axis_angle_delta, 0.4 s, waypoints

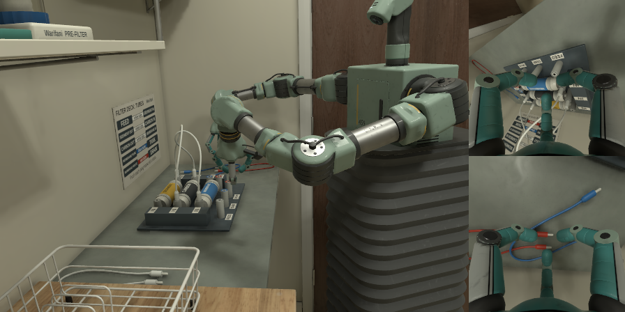R 432 -647 95, 13 10 -99, 76 -65 4, 32, tips 0 -24 133, 21 12 133, -21 12 133. L 504 -104 175, -13 -41 -90, 28 86 -43, 32, tips 0 24 133, 21 -13 132, -21 -13 133. Base. Camera 777 1004 552, -23 -93 -27, -96 26 -6

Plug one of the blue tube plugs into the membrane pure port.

right position: 2.9 0.6 -0.1; rotation: 0.20 -0.07 -0.98 28.8; gripper: 3.2; thumb: 0.0 0.0 0.0; index: 0.0 0.0 0.0; middle: 0.0 0.0 0.0
left position: 0.0 0.0 0.0; rotation: -0.32 -0.95 0.00 0.1; thumb: 0.0 0.0 0.0; index: 0.0 0.0 0.0; middle: 0.0 0.0 0.0
base: 0.0 0.0 0.0
